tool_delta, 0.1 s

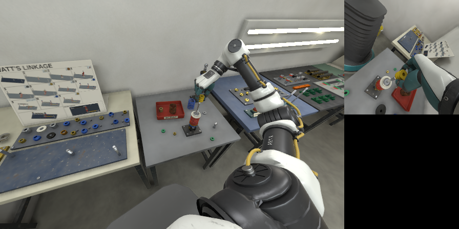R 160 363 448, -6 100 -3, -89 -7 -45, 12, tips 15 28 124, 15 64 125, 7 45 62, -10 43 56, -22 42 51. Base. Head -32 43. Camera 636, 3 74 68, 100 -4 0

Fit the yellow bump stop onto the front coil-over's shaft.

R500500508500500500488t506540480i508462480r500500500l500500500 E500500
